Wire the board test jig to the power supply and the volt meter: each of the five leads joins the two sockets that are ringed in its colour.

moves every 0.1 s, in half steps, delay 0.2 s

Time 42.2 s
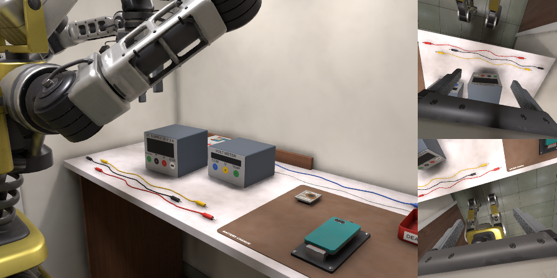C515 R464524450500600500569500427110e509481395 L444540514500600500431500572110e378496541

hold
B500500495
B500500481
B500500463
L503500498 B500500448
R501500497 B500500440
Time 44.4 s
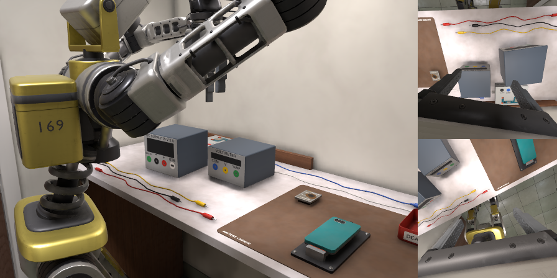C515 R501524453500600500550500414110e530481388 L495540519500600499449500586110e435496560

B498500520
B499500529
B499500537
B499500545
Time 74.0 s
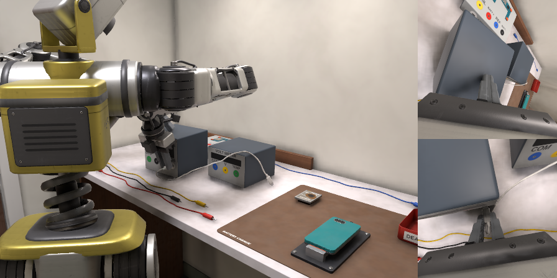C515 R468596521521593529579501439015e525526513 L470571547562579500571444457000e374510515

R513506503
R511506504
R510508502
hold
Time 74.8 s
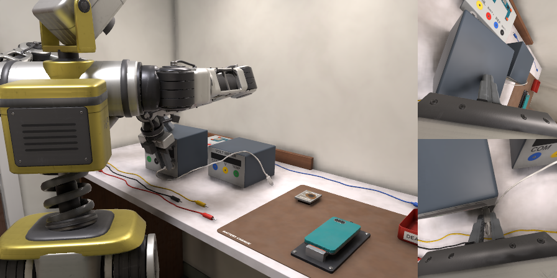C515 R468596521522593530579501439015e525527513 L470571547562579501571444457000e375510515

R504506507
R504504507500502503500
R504500507
R504498507
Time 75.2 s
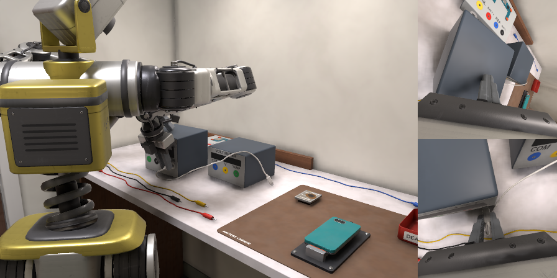C515 R468596521522593530579501438015e525527513 L470571547562579501571445457000e374510515

hold
hold
R505498509
hold
R503498510
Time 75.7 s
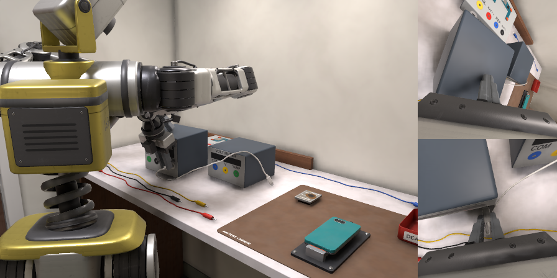C515 R468596521521593529578502438015e526527513 L470571547562579500571445457000e374510515

R502498512
R502496512
R499494511
R500494513
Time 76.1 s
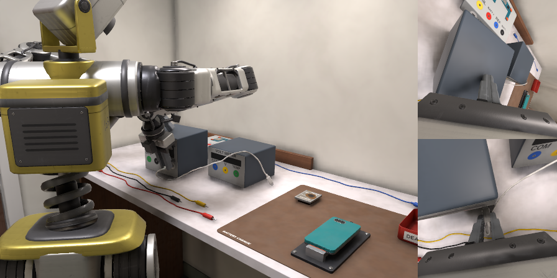C515 R468596521521593529578501438015e526527513 L470571547562579500571445457000e374510515

R499492514
R499488514
R499486514
R500490513
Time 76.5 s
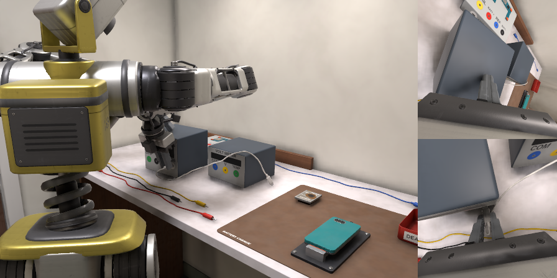C515 R468596522521594528578501437015e525527513 L470571547561579500571445457000e374510515

R503496510504500499500
R504500507502500499500
R504504505500500497500
R503506503
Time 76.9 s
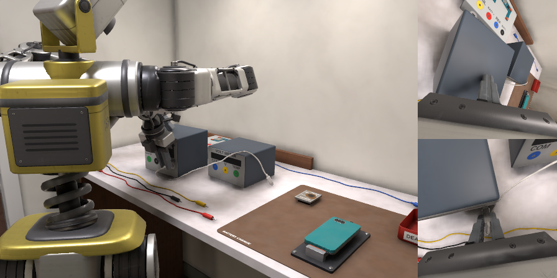C515 R468596522521594527578501437015e526526513 L470571547562579500571445457000e374510515

R503506503500500497500
hold
R504504505
R505504506
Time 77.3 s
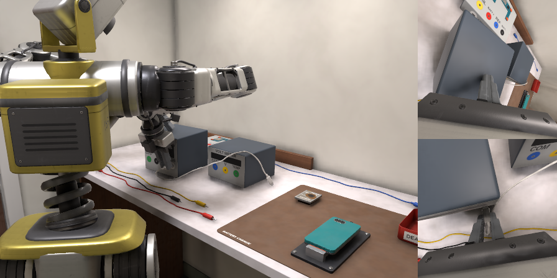C515 R468596522522594527578500437015e525527513 L470571547562579500571445457000e374510515

R507504505
R507502505
hold
R508500504
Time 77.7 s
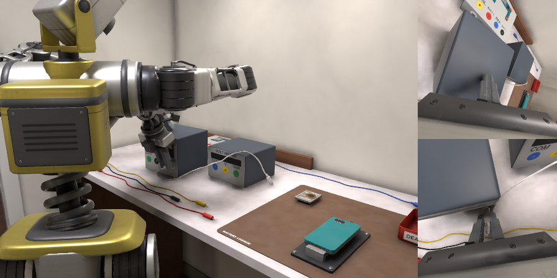C515 R468596522522594527578500438015e525527513 L470571547562579500571444457000e374510515

R510500502502502499500
R511500501
R514498501
hold
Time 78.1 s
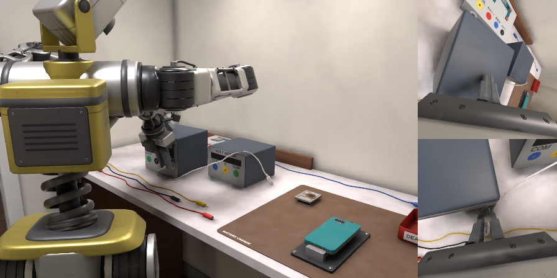C515 R468596521521594527579500438015e526526512 L470571547562579500571444457000e374510515

R513500500
R510502502504504499500
R508504506506504501500
R506504508504504502500
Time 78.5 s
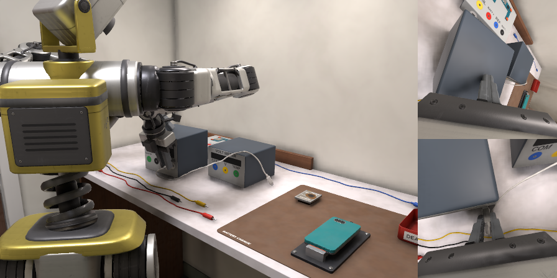C515 R468596521520594528579501439015e527526512 L470571547562579500571444457000e374510515

R506504508503502503500
R507504505
R506504501
R503506500
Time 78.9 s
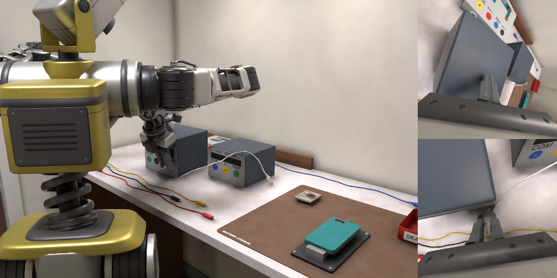C515 R468596521518594529579504439015e528527511 L470571547562579500571444457000e375510515

R506506501
R507508502
R508510501
hold
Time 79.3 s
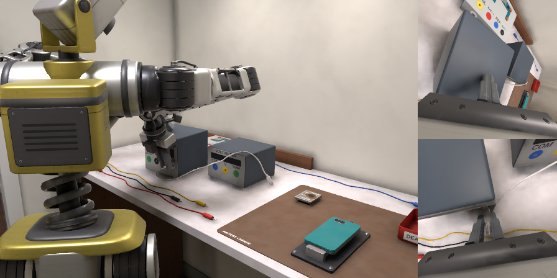C515 R468596521518594530579505439015e528527511 L470571547562579500571444457000e374510515

R510514502
R508514504497502500500
R507510505496502498500
R507506505
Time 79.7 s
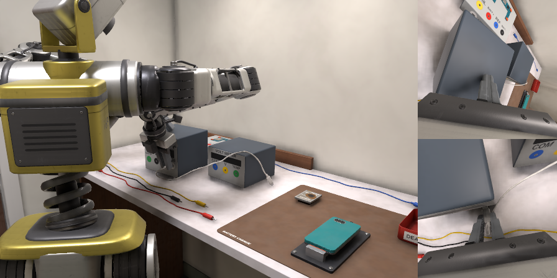C515 R468596521518593531579505439015e528527511 L470571547562579500571444457000e375510515

R505502506
R504500507
R504498507503502500500
hold
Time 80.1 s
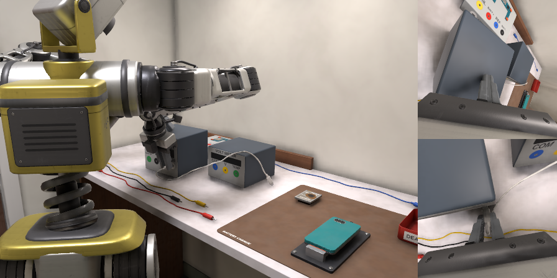C515 R468596521518594529579504439015e528527511 L470571547562579500571444457000e374510515

R502500509
R503500510
R503502510503500500500
hold
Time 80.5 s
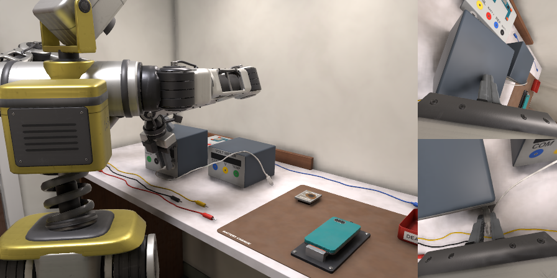C515 R468596521518594529578505438015e528527511 L470571547562579500571445457000e374510515

R504502507502500499500
hold
R504500507500500497500
R505502509
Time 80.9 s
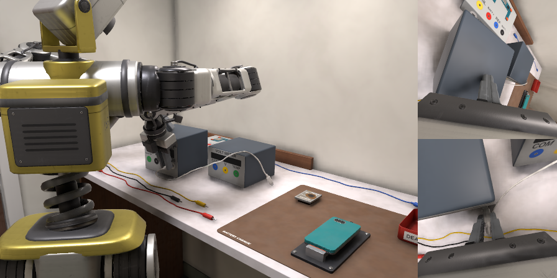C515 R468596521517594529578505438015e528527511 L470571547562579500571445457000e374510515

R504504507
R502504509
R502506512
hold
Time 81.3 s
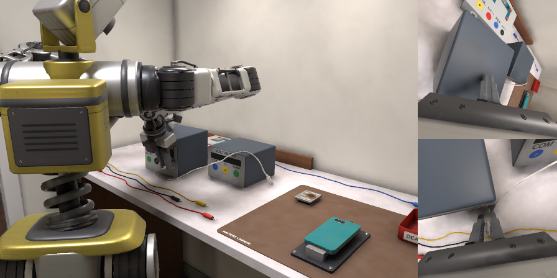C515 R468596521518594529579504438015e528527511 L470571547562579500571445457000e374510515

R499508511
R497508513
R496508514
hold
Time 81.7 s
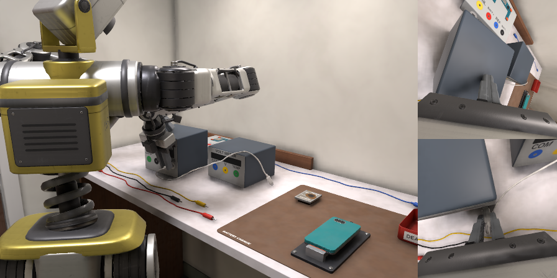C515 R468596522519594529578503438015e527527512 L470571547562579501571445457000e375510515

R499504511500498500500
R502502509499498498500
R504500507497498497500
R508498506496498495500
